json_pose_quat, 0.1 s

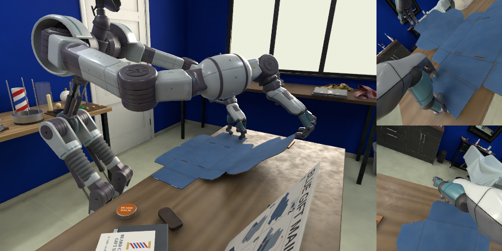R 967 -115 150, 1 17 -99, 86 -50 -8, 0, tips 83 118 98, 34 101 129, 7 104 137. L 760 139 6, 6 -5 -100, -69 72 -7, 36, tips 22 -18 134, 23 -96 140, 9 -55 93. Base. Camera 853 -1024 461, -27 90 -33, 96 29 1
{"right": {"position": [0.967, -0.115, 0.150], "rotation": [0.071, -0.866, -0.493, -0.046], "gripper": 0.000, "thumb": [0.083, 0.118, 0.098], "index": [0.034, 0.101, 0.129], "middle": [0.007, 0.104, 0.137]}, "left": {"position": [0.760, 0.139, 0.006], "rotation": [0.016, -0.375, 0.926, -0.033], "gripper": 0.036, "thumb": [0.022, -0.018, 0.134], "index": [0.023, -0.096, 0.140], "middle": [0.009, -0.055, 0.093]}, "base": [0.000, 0.000, 0.000]}

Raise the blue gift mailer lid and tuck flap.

{"right": {"position": [0.936, -0.104, 0.191], "rotation": [0.092, -0.851, -0.516, -0.029], "middle": [0.007, 0.099, 0.136]}, "left": {"position": [0.759, 0.141, -0.017], "rotation": [0.007, -0.378, 0.926, -0.013], "gripper": 0.050, "thumb": [0.024, -0.015, 0.135], "index": [0.020, -0.113, 0.144]}}
